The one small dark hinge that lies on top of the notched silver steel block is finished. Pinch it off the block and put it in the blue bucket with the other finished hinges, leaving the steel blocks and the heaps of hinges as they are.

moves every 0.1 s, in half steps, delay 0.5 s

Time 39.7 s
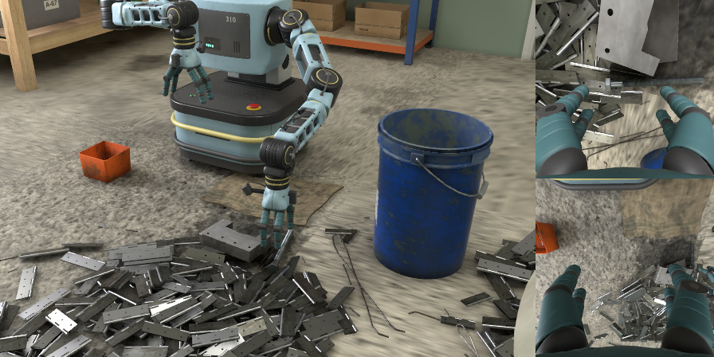C527 R441631650500600500587500451111t519434631i519566631m481566631r481434631e384585700 L504698571503600492536506593093t519554631i519445631m481446631r481554631e535624641

L500498500
hold
hold
Lm500499501r500500501
Lm500497500r500502500
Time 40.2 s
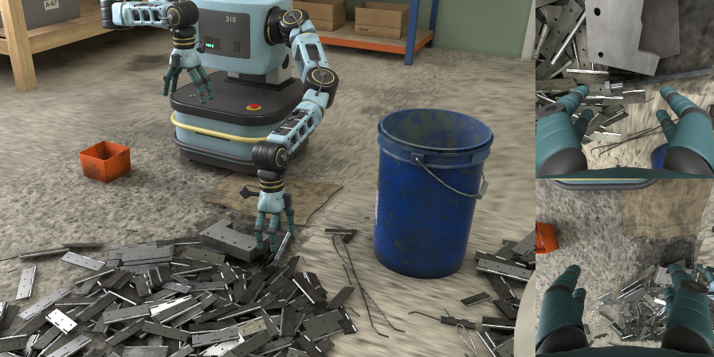C527 R441631650500600500587500451111t519434631i519566631m481566631r481434631e384585700 L503699571507599490542506590093t519554631i519445631m481445632r481555631e534624641

Lm500497500r500502500
Lm500496499r500503500
Lm500496499r500503500
Lr500503500
Lr500503500
Lm500498500r500503500
Lr500503499
Lm500498500r500503499
Lm500498500r500503499
Lm500498500r500502500
Lm500498500
Lm500498500r500502500
L498508501m500497499r500502499
L495526503500502500500m500497499r500503499
L493544504500504500500m500497499
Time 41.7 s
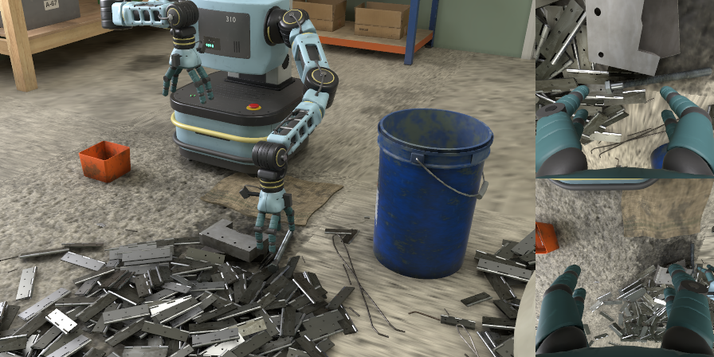C527 R441631650500600500587500451111t519434631i519566631m481566631r481434631e384585700 L503699571507599490542506590093t519554631i519445631m481437631r481564630e534624641

L491552503498506499500
L493544504498506499500m500498500
L495526503m500498500r500501500
Lm500498499
Lm500497499r500501500
Lm500497499r500502500
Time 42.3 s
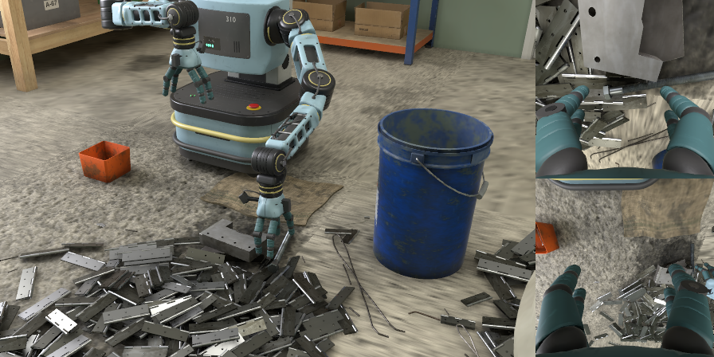C527 R441631650500600500587500451111t519434631i519566631m481566631r481434631e384585700 L502705571506599490544506590093t519554631i519445631m481433630r481567630e530626641

hold
L500500500m500498499r500502499
L502516501m500498499r500503499
L502530501r500503499
L500538500
L500536500r500502499
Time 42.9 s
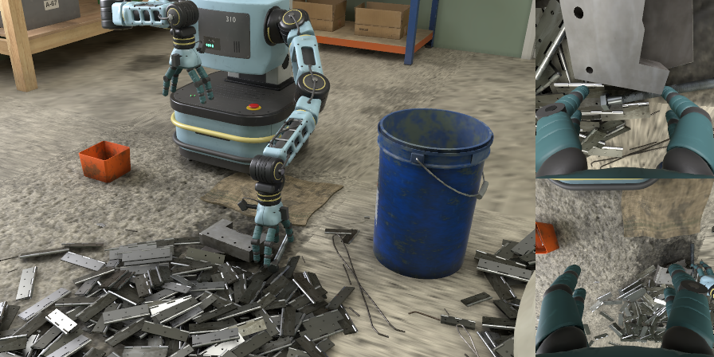C527 R441631650500600500587500451111t519434631i519566631m481566631r481434631e384585700 L502709571507599490545506589093t519554631i519445631m481428629r481569629e528627642

L499524502
hold
hold
hold
hold
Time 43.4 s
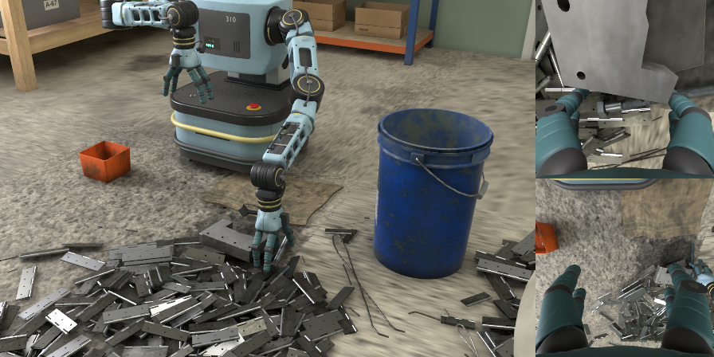C527 R441631650500600500587500451111t519434631i519566631m481566631r481434631e384585700 L502715571506599490546506589093t519554631i519445631m481427628r481572628e522629642

Lt500492500i500499500
Lt500487501
Lt500487501i500506501
Lt500487500i500508501
Lt500487499
Lt500487499
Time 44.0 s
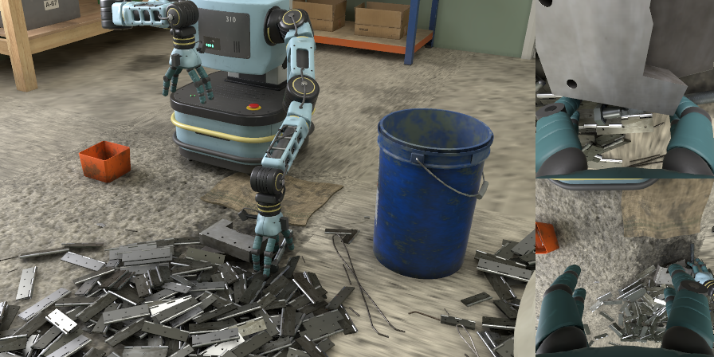C527 R441631650500600500587500451111t519434631i519566631m481566631r481434631e384585700 L502717571506599490546506589091t519552631i519445631m481427628r481573628e521630642

Lt500487499i500504501
Lt500487498
L500496500t500488498
Lt500488498
Lt501488498
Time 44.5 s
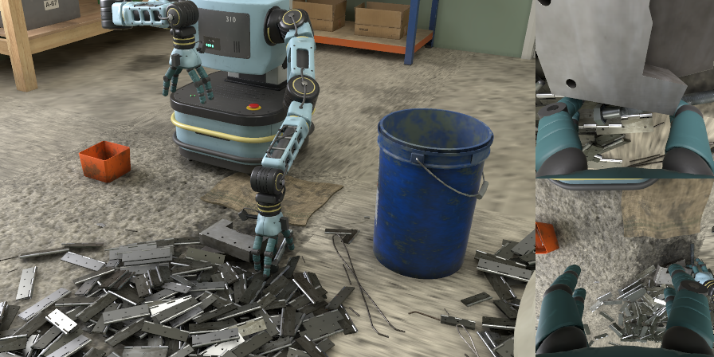C527 R441631650500600500587500451111t519434631i519566631m481566631r481434631e384585700 L502717571506599490546506589071t518536631i519449631m481427628r481573628e521630642

hold
Li500510501
hold
hold
hold
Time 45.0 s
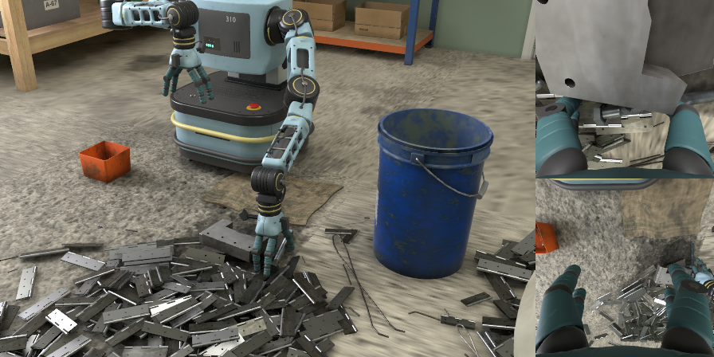C527 R441631650500600500587500451111t519434631i519566631m481566631r481434631e384585700 L502717571506599490546506589070t518530631i519444631m481427628r481573628e521630642

hold
L500492500
L502486501
L504480499
L504476499
